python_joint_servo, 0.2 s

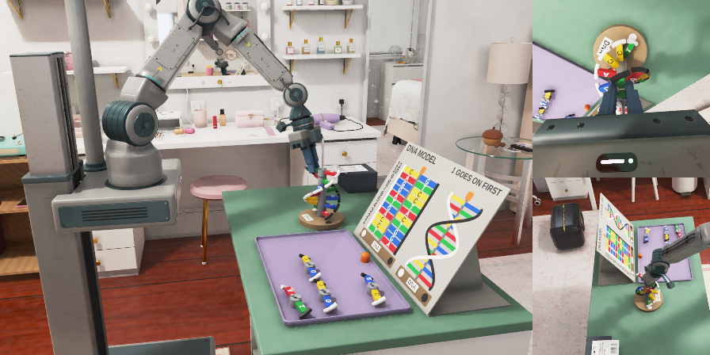R joints -45 40 -42 111 22 29 41, 572 62 916, 22 -21 -95, 71 70 1, 13. Torso joints 533. Base. Camera 259 -1268 1319, 12 95 -30, 99 -13 -2
arm.servo_j([-0.788, 0.699, -0.724, 1.931, 0.378, 0.502, 0.709])
arm.gripper.move(0.013)
torso.move(0.533)
base.move(0.000, 0.000, 0.000)

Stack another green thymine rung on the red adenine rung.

arm.servo_j([-0.778, 0.708, -0.713, 1.931, 0.385, 0.493, 0.706])
arm.gripper.move(0.000)
